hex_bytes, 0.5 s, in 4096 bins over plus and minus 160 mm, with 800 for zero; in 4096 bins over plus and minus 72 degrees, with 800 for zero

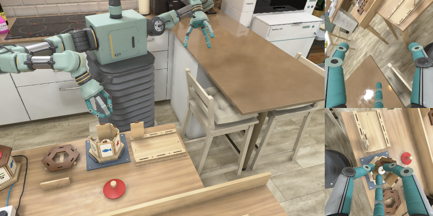R -216 625 740, 47 85 -24, -47 1 -88, 24, tips 0 -20 146, 17 10 146, -17 10 146. L 206 470 1110, 15 71 -69, -98 18 -2, 142, tips 0 82 147, 71 -41 147, -71 -41 147. Camera 808, 1 63 78, 100 -2 0

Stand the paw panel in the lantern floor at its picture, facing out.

92269A85C62A79AB36D588008008008008008008008008007FE7FD801800800800000800800800800800800800800800
